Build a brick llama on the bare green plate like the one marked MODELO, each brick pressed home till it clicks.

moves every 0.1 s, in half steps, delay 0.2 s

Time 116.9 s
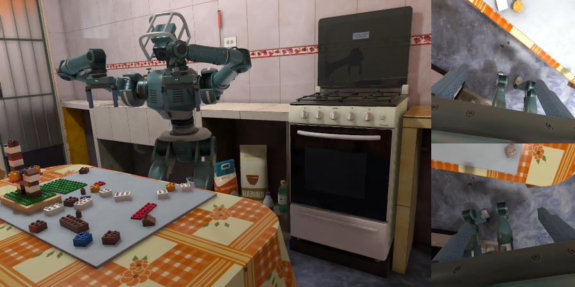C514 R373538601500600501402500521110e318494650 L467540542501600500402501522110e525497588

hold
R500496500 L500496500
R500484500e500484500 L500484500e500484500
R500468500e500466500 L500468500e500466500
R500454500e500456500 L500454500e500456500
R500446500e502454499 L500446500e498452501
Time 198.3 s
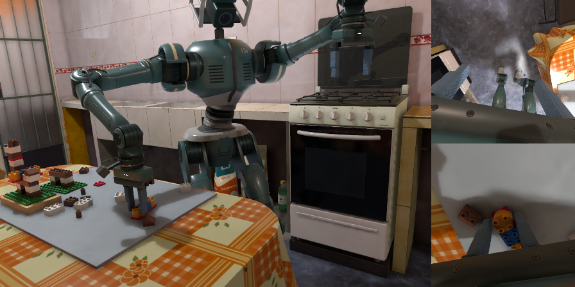C514 R439596460501600501415500552043e394508511 L600515494500600500407501462110e622472565

R508484527500474500500
R510504524500474500500
R506512521500478500500
R505508517500484500500
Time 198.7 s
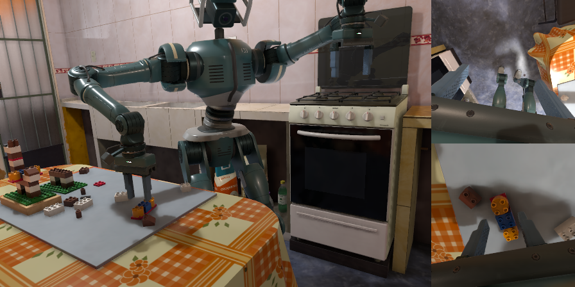C514 R441591466501600500407501537049e392506514 L600515494500600500407501462110e622472565

hold
R501502504
hold
hold
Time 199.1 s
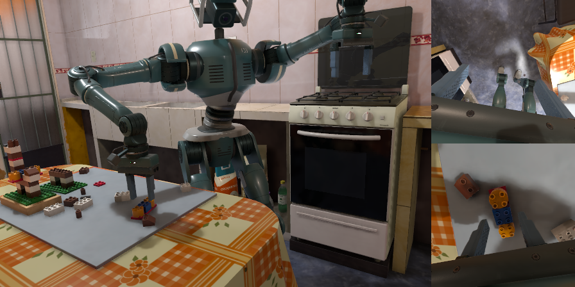C514 R441592468501600500405501530049e391506514 L600515494500600500407501462110e622472565

R500516500
R500530500
R502534499501498502500
R499528498
R500516500500500500500
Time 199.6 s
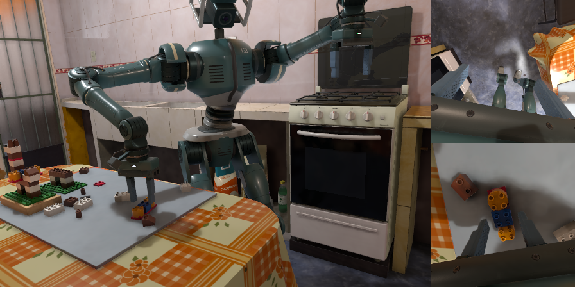C514 R441596468501600501405500530049e392508513 L600515494500600500407501462110e622472565

R500506500
hold
R500500500500500500460
R500500500500500500460
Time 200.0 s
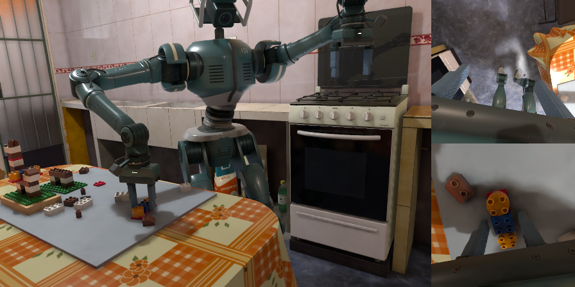C514 R441599468500600501404500530049e393508512 L600515494501600500407501462110e622472565

R500500500500500500460
R500500500500500500465
hold
hold
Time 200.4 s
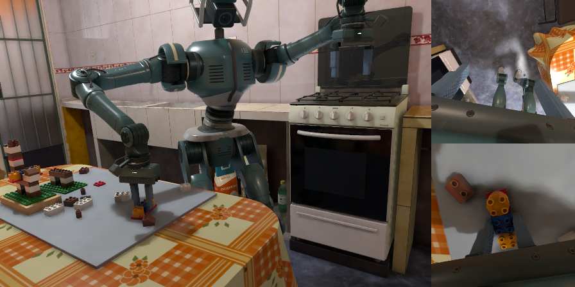C514 R442599468500600501404500530031e393508512 L600515494500600500407501462110e622472565

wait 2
R493472505500506500500
R486446508500516500500
R480436514500526500500
R473446519500534500500
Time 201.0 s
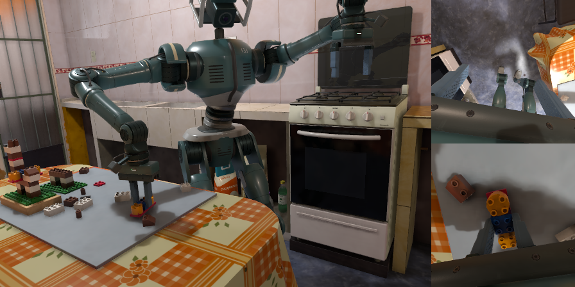C514 R440594469500600501406500535030e391506515 L600515494500600500407501462110e622472565

R469454521500538500500
R468462523500538500500
R468468523500538500500
R468472521500538500500
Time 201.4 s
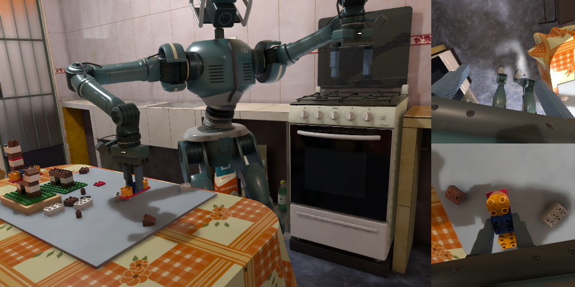C514 R434584473500600500419500558030e385502524 L600515494500600500407501462110e622472565

R468474521500538500500
R468474523500538500500
R466476524500538500500e484492541
R468478523500538500500e485498543
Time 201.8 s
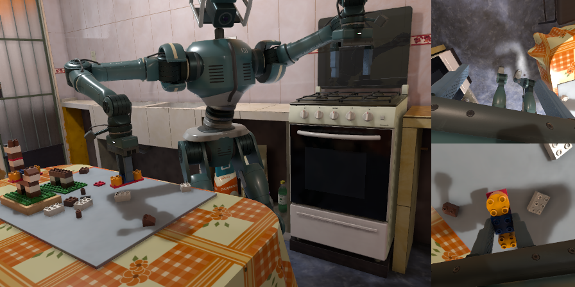C514 R427578478500600500438500579030e381499532 L600515494500600500407501462110e622472565

R466480524500538500500
R466480524502538499500
R466482524500538500500
R465484525500538500500
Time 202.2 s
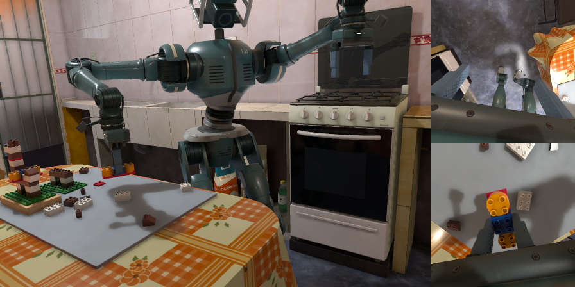C514 R420573483500600500463500593030e378498542 L600515494500600500407501462110e621472565

R465486525500538500500
R465488525500538500500e495498543
R465490527501538502500
R465490527500538500500
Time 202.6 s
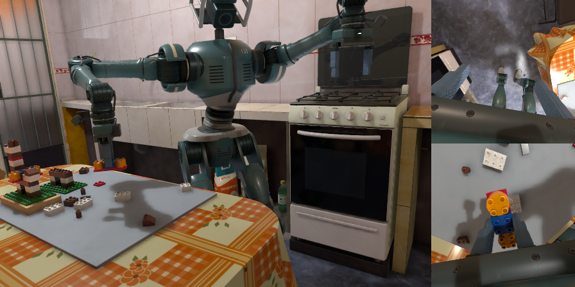C514 R413570488500600500491500600030e377496551 L600515494500600500407501462110e621472565

R465490525500538500500
R463492526500538500500
R463494526500538500500e501498540
R464496527500538500500e502500542
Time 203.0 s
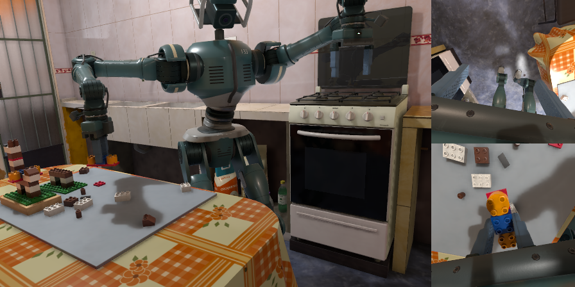C514 R405568493500600500519500598030e376494560 L600515494500600500407501462110e621472565

R462498528500538500500e504498537
R462500528500538500500
R461502526500538500500
R462504528500538500500
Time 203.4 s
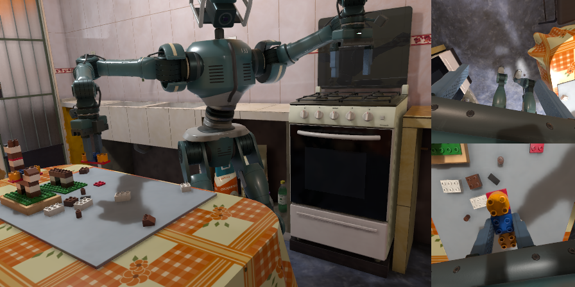C514 R397567499500600500546500589030e377494569 L600515494501600500407501462110e622472565

R462504528500538500500
R462504528500538500500e507500534
R462504528500538500500e507502529
R462506528500538500500e508498531
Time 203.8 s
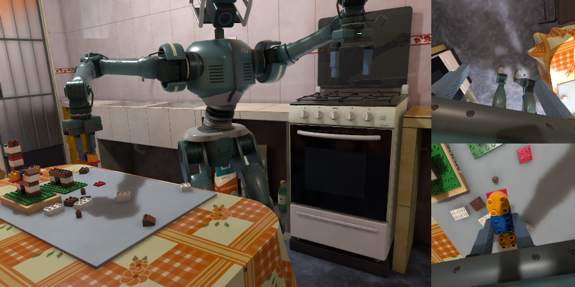C514 R389568504500600500567500574030e378493575 L600515494500600500407501462110e622472565

R462506528500538500500e508496527
R460506529501538502500e508502525
R460506529501538502500
R460506529500538500500
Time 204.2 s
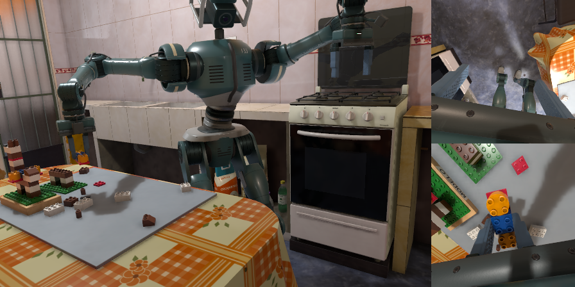C514 R380570511500600500587500550030e380493583 L600515494500600500407501462110e622472565

R462506530500538500500
R462506528500538500500
R462506528500538500500
R462506528500538500500e507504519
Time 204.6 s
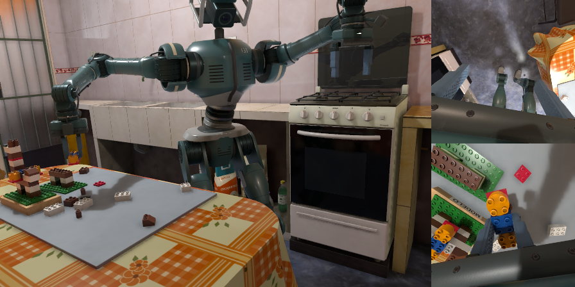C514 R372571517500600500597500523030e382492587 L600515494500600500407501462110e622472565

R462506528500538500500e507506517
R460504529500538500500e507506517
R460504529500538500500e506506515
R462508528500538500500
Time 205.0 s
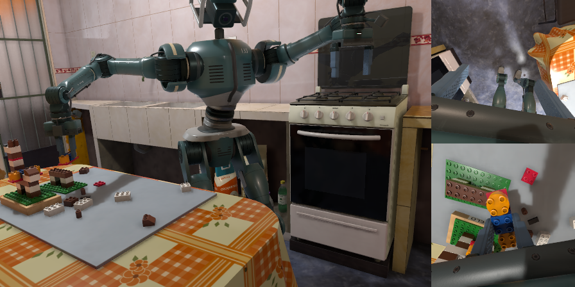C514 R363572523501600500600499494030e383493591 L600515494500600500407501462110e622472565

R462510528501538502500
R462512528499538503500
R466516524498534501500
R472522522500528500500
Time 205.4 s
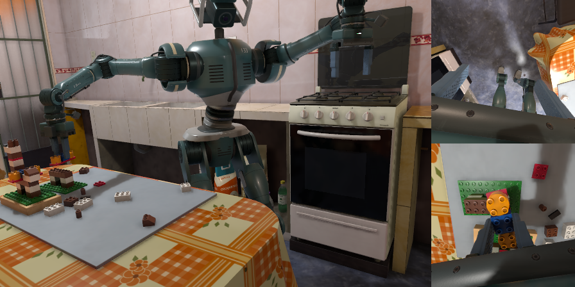C514 R355574529500600500594500466030e384494593 L600515494500600500407501462110e622472565

R480526514500518500500
R486530508500512500500
R494518502
R498506501
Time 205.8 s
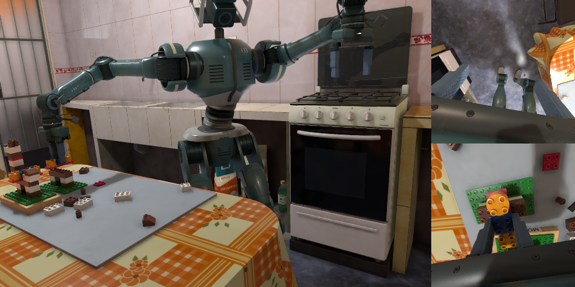C514 R350580532500600500588499452030e384496593 L600515494500600500407501462110e622472565

hold
hold
R500506500
R500510500499500498500e499498496
R502512499e497492493
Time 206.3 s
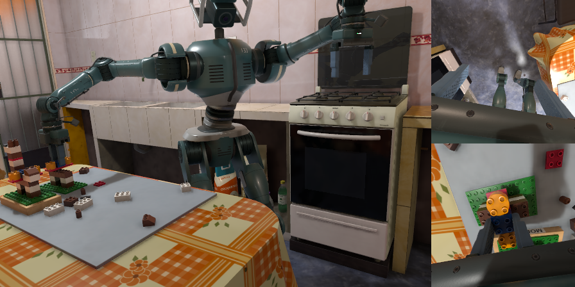C514 R350581532500600500588500452030e384496593 L600515494500600500407501462110e622472565

R500512500e496490491
R500512500e496490489
R500516500e496492489
R500522500
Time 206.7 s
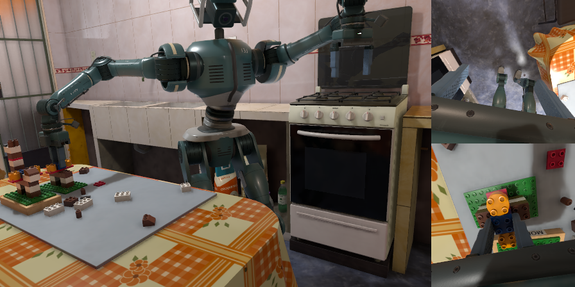C514 R350583532501600499587499452030e383495591 L600515494500600500407501462110e622472565

R500524500
hold
hold
hold
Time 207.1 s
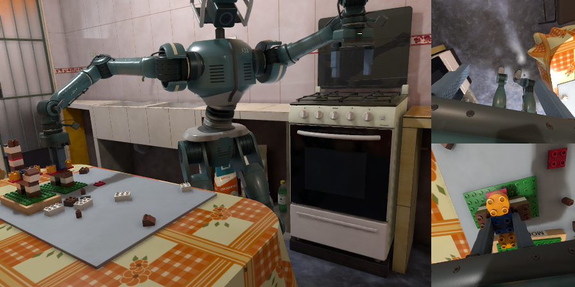C514 R350584532501600499587499451030e382494590 L601515494500600500407500462110e622472565

hold
R500512500
R500502500501500497510
R500500500501500497508
hold
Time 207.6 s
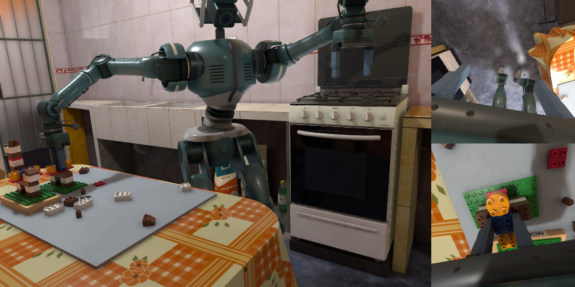C514 R350584532501600499587499451030e383494590 L601515494500600500407501462110e622472565

hold
hold
hold
R500470500
R504442499500502500511
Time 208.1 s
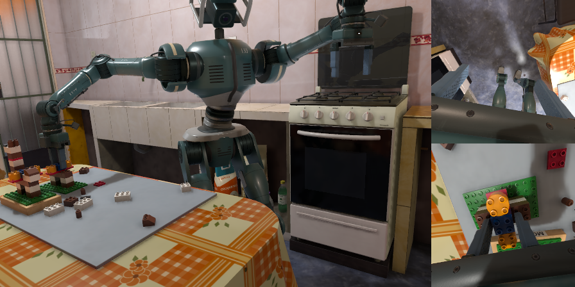C514 R350584532502600500587498451038e383494590 L600515494500600500407501462110e622472565

R520436492500512500500e510472513
R541450477500522500500
R564482462500530500500
R584512452500534500500
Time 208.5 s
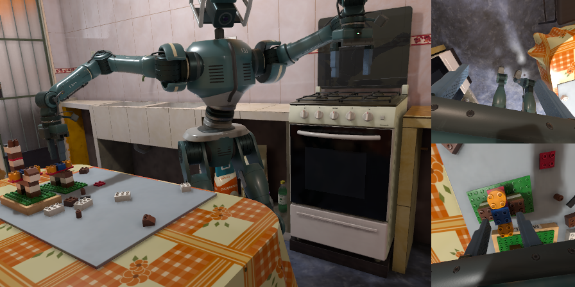C514 R353573531502600499584498446049e384488592 L600515494501600500407501462110e622472565

R595528445500534500500e486498465
R593530446500534500500e483510462
R595530445500536500500
R595530445500536500500
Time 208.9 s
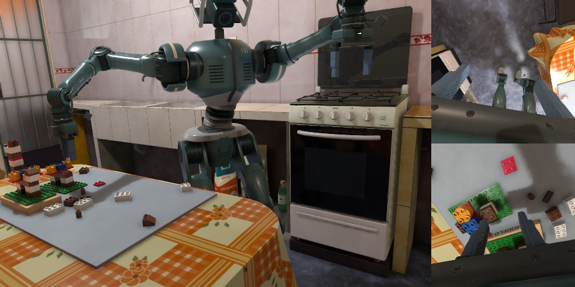C514 R371575521501600500569499428049e382486586 L600515494501600500407501462110e622472565

R595532447500534500500
R595532447500534500500e481524430
R593530446499536498500
R593528446499536498500
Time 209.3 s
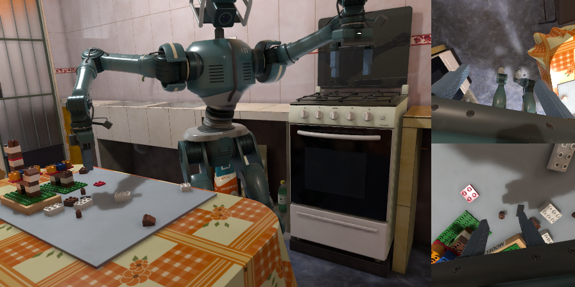C514 R391582510500600500549500413049e378490571 L600515494501600500407501462110e622472565

R593532446500534500500
R586534451500532500500
R567536463500526500500
R542536477499518498500
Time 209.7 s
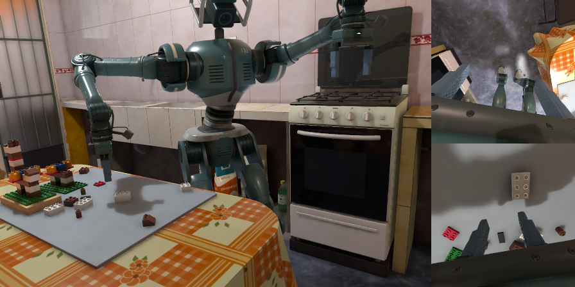C514 R411588499500600501526501404049e377496551 L600515494501600500407501462110e622472565

R519524488
hold
R500500500
hold
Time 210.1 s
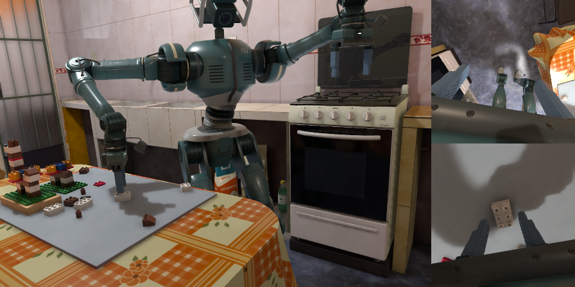C514 R419594494501600501516500401049e378498543 L600515494501600500407501462110e622472565

R500502500
R500514500
R498528501501498502500
R498532501
R501528502
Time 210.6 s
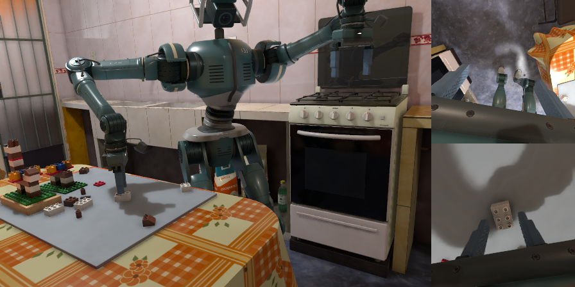C514 R418596494501600501516500401049e379498541 L600515494500600500407501462110e622472565

R500516500
R500506500
hold
R500500500500500500460
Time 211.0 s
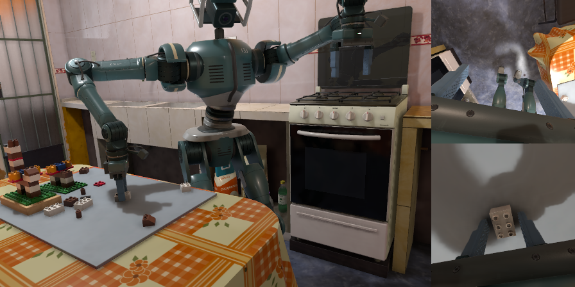C514 R418601495500600501516501401049e379499538 L600515494500600500407501462110e622472565

R500500500500500500460
R500500500500500500460
R500500500500500500462
hold
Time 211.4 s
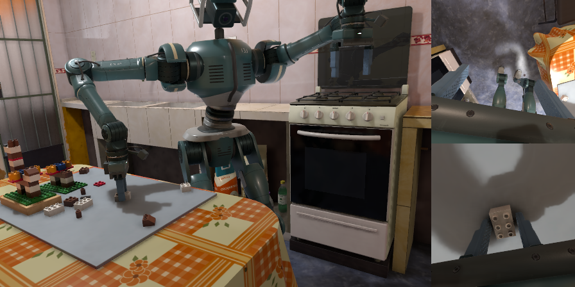C514 R418601495500600501516501401033e379499538 L600515494500600500407501462110e622472565

hold
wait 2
R494470502500502500500
R486440508500506500500e487490555
R465424520500514500500e484486586
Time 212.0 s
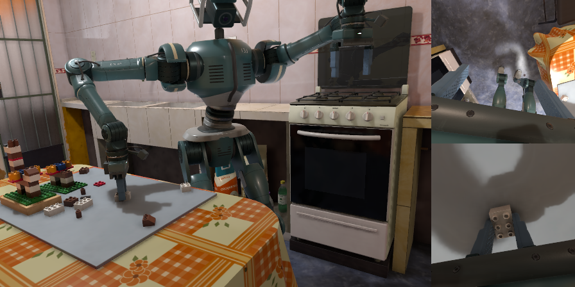C514 R418601495500600501516501401030e379498540 L600515494500600500407501462110e622472565

R443424531500522500500
R424432543500528500500
R414448549500530500500
R407462554500532500500e512480596
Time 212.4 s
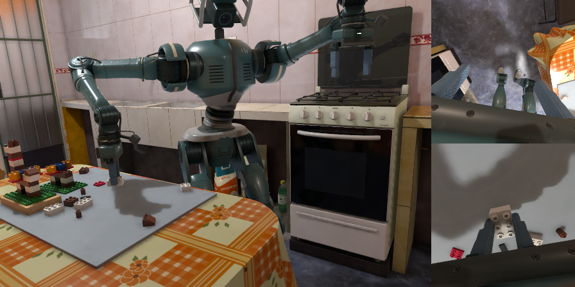C514 R409585499500600500504500400030e376494560 L600515494500600500407501462110e622472565

R404472555501532502500e516486590
R402480556500532500500
R402488556500532500500
R402494556501530502500
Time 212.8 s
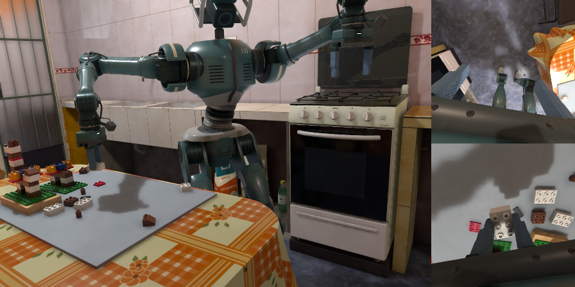C514 R390577510500600500481500402030e379491580 L600515494500600500407501462110e622472565

R405500555501530502500e515502544
R416510548502526499500
R430520541502522499500
R454528525501514502500
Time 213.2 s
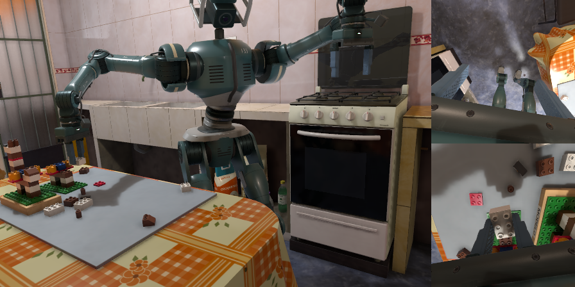C514 R369576522500600500460500409030e383490589 L600515494500600500407501462110e622472565

R477530513
R491520504
R498506501500500500500
hold
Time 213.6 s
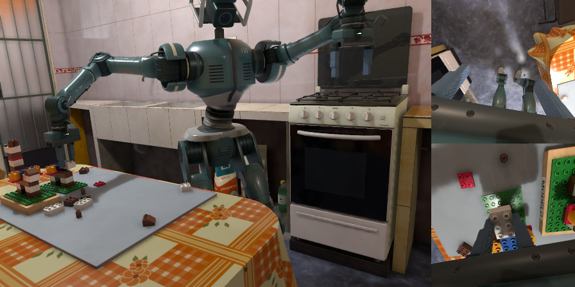C514 R361582527500600501452501412030e382492589 L600515494500600500407501462110e622472565

hold
R494502502
R490506506
R491506504
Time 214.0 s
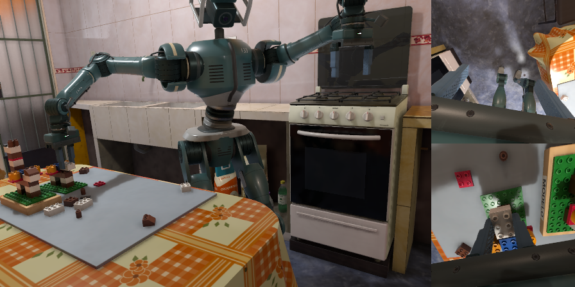C514 R360582527500600501452501412030e382492589 L600515494500600500407501462110e622472565

R496506501500502500500
R500508500
R502510499
R500514500
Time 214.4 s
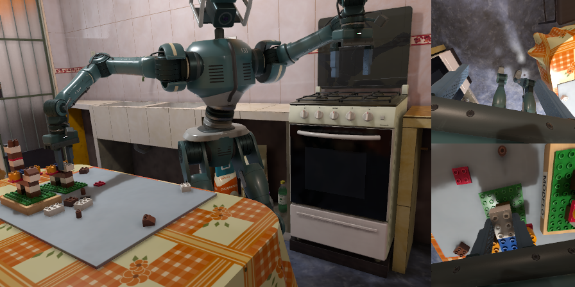C514 R359584527500600501451501413030e382492589 L600515494500600500407501462110e622472565

R500516500e499512496
R500520500e497516499
R501522502
R501524502
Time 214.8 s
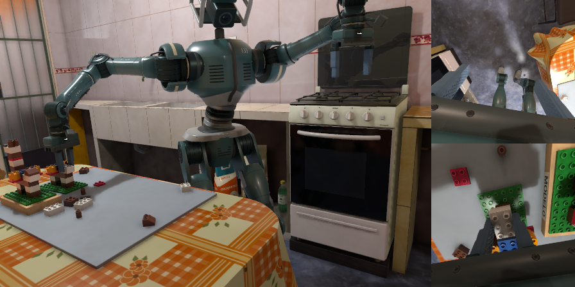C514 R359585527500600501451501413030e382494588 L601515494500600500407500462110e622472565

hold
hold
hold
R501512502
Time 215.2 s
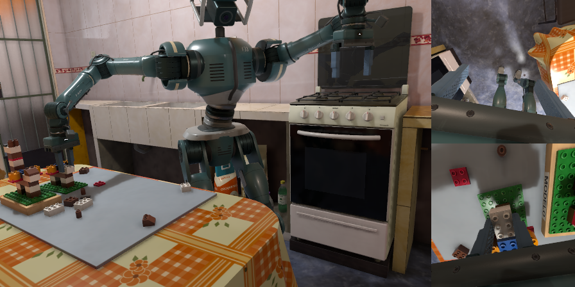C514 R359585527500600501451501413030e382494588 L601515494500600500407500462110e622471565

R500504500502500499510
R500500500502500499508
hold
R501498502
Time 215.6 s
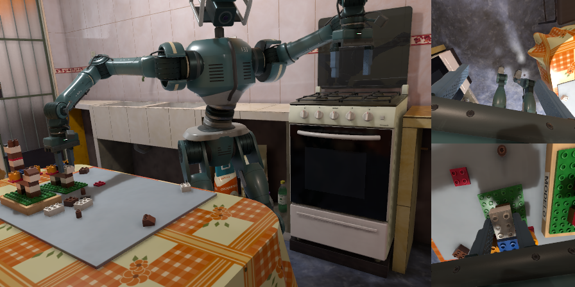C514 R359586527501600501451501413038e382494588 L600515494501600500407501462110e622471565

hold
hold
hold
R500470500
R499440498500498500511
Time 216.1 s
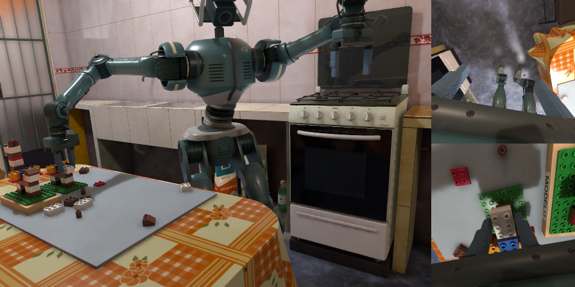C514 R359585527501600501451501413038e382494588 L600515494501600500407501462110e622471565

R502434493500488500500e508482516
R504444483499478498500e503486503
R506464467499468498500e495496487
R509482453500462500500
